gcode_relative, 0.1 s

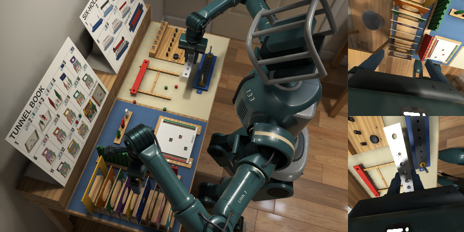R 370 -242 931, 0 2 -100, -100 2 0, 28. L 384 372 1084, -1 0 -100, 0 -100 0, 110. Base. Camera 223 770 2067, 11 -53 -84, -97 -26 4

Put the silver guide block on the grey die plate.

T1 G91 G1 X-9.8 Y-4.2 Z-4.2 A0.0 B0.0 C0.0 S1.4
